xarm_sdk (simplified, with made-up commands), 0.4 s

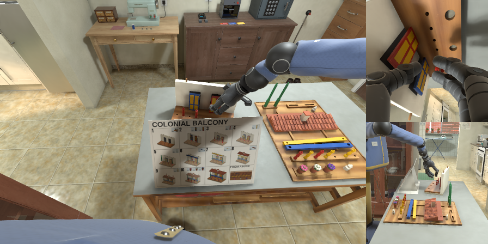R 729 94 936, 24 47 -85, -97 17 -18, 19, tips 0 -21 177, 15 20 178, -15 20 178. Base. Camera 129 25 1483, 60 25 -76, 38 -93 0
arm.set_servo_cartesian([728.5, 94.1, 936.3, -167.8, 29.5, -93.9])
arm.set_gripper_position(105)
arm.move_thumb(0.0, -21.3, 176.6)
arm.move_index(15.2, 19.6, 178.2)
arm.move_middle(-15.2, 20.3, 178.3)
base.move(0.0, 0.0, 0.0)

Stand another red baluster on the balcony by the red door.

arm.set_servo_cartesian([724.9, -5.8, 951.7, -168.2, 28.7, -91.8])
arm.set_gripper_position(104)
arm.move_thumb(0.0, -21.3, 176.8)
arm.move_index(15.2, 19.2, 178.3)
arm.move_middle(-15.2, 20.5, 178.5)
